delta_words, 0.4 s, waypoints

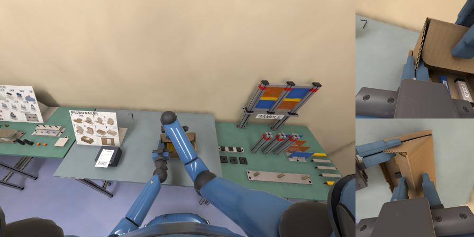R -45 693 460, -1 97 23, -5 -23 97, 30. L -104 753 441, -6 22 97, 100 -3 7, 6. Base. Camera 869, 0 76 65, 100 0 0

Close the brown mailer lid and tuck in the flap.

R near 1 tipaway 0 close 2 L up 1 near 5 tipnear 1 open 15 B500500500
